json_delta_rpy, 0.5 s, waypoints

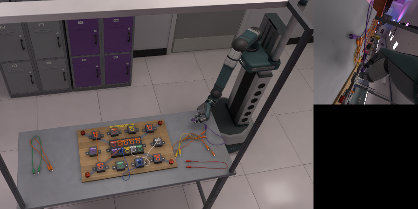R 597 457 69, 91 5 -42, -4 100 4, 1, tips 14 35 124, 16 58 125, 6 44 65. Base. Camera 1335 1668 1846, -22 -60 -77, -97 24 10

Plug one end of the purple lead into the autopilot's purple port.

{"arm": {"position": {"x": -13.1, "y": 2.9, "z": 112.4}, "rotation": {"roll": -1.5, "pitch": -20.9, "yaw": 4.2}, "grip": 0.00, "thumb": {"thumb_x": 0.8, "thumb_y": 9.0, "thumb_z": -3.0}, "index": {"index_x": 1.0, "index_y": -8.2, "index_z": -3.0}, "middle": {"middle_x": 0.0, "middle_y": 0.8, "middle_z": -0.5}}}
